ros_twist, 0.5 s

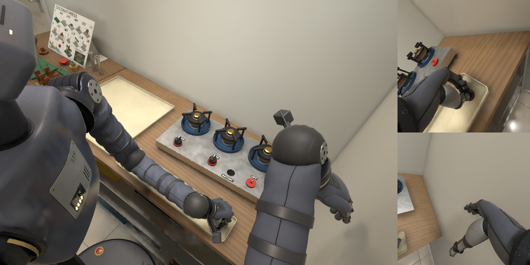R 608 -59 432, 0 0 -100, 100 0 0, 96, tips 15 -12 123, 21 106 124, 4 106 125, -13 107 122, -28 104 102. L 497 75 35, 0 1 -100, -92 -38 0, 5, tips 15 -37 124, 23 -57 125, 5 -57 125, -10 -40 59, -21 -40 53. Base. Camera 323 -285 871, 10 70 -71, 99 -6 9

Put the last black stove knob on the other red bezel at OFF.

right_twist: {linear: {x: 0.000, y: 0.000, z: 0.000}, angular: {x: 0.00, y: 0.00, z: 0.00}}
right_gripper: {position: 0.096}
right_thumb: {thumb_x: 0.000, thumb_y: 0.000, thumb_z: 0.000}
right_index: {index_x: 0.000, index_y: 0.000, index_z: 0.000}
right_middle: {middle_x: 0.000, middle_y: 0.000, middle_z: 0.000}
right_ring: {ring_x: 0.000, ring_y: 0.000, ring_z: 0.000}
right_little: {little_x: 0.000, little_y: 0.000, little_z: 0.000}
left_twist: {linear: {x: 0.039, y: 0.042, z: 0.131}, angular: {x: 0.00, y: 0.00, z: -0.33}}
left_gripper: {position: 0.000}
left_thumb: {thumb_x: 0.000, thumb_y: 0.000, thumb_z: 0.000}
left_index: {index_x: 0.000, index_y: 0.000, index_z: 0.000}
left_middle: {middle_x: 0.000, middle_y: 0.000, middle_z: 0.000}
left_ring: {ring_x: 0.000, ring_y: -0.002, ring_z: -0.003}
left_little: {little_x: -0.001, little_y: -0.002, little_z: -0.003}
cmd_vel: {linear: {x: 0.000, y: 0.000}, angular: {z: 0.000}}
